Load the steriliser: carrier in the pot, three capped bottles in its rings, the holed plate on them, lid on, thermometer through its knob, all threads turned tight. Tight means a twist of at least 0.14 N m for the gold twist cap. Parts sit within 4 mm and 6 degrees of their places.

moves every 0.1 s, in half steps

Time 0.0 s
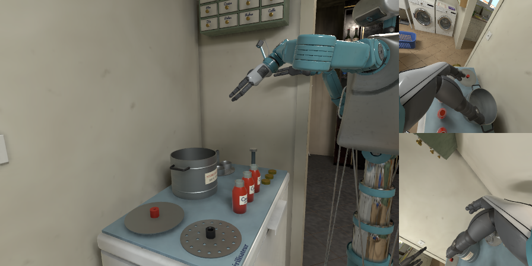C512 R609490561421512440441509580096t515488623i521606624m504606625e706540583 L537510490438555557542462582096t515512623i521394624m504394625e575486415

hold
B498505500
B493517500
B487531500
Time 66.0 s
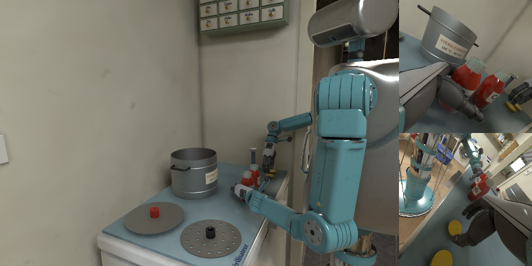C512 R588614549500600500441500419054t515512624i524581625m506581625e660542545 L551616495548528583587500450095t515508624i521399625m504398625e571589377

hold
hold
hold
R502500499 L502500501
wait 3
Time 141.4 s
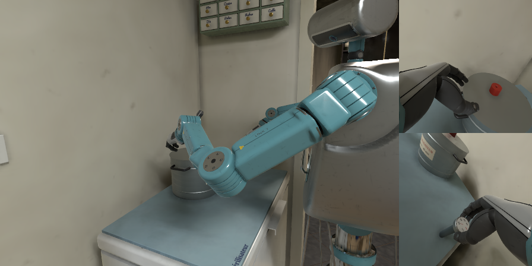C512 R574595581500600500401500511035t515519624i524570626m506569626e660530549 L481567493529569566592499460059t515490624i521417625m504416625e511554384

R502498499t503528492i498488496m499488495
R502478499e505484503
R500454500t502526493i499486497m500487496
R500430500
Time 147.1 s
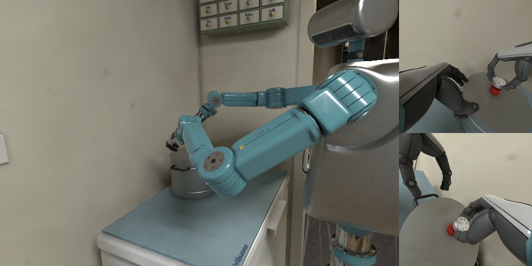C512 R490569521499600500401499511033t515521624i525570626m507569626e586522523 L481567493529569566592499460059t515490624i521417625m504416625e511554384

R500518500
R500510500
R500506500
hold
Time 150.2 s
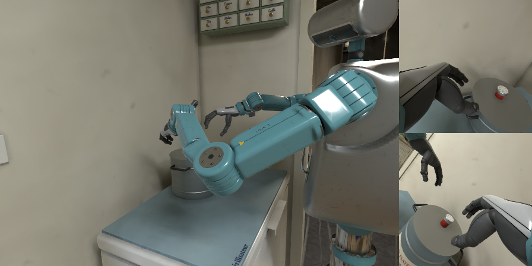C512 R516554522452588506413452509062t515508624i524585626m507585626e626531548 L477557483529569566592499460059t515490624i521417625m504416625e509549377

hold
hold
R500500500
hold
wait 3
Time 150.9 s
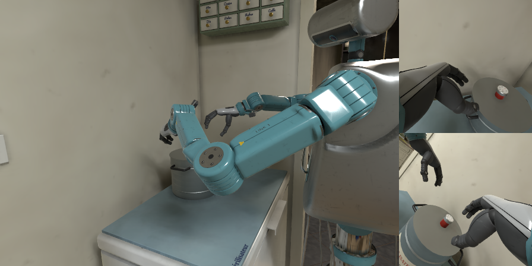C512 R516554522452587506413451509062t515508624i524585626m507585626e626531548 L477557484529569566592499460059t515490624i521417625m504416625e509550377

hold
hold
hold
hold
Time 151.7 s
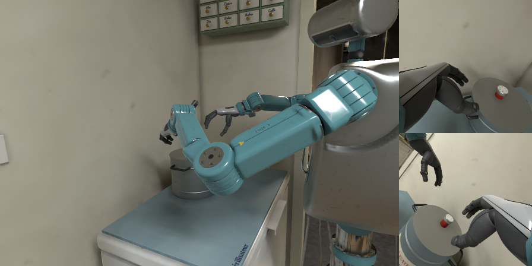C512 R516554522452587506413451509062t515508624i524585626m507585626e626531548 L477557484529569566592499460059t515490624i521417625m504416625e509550377

done
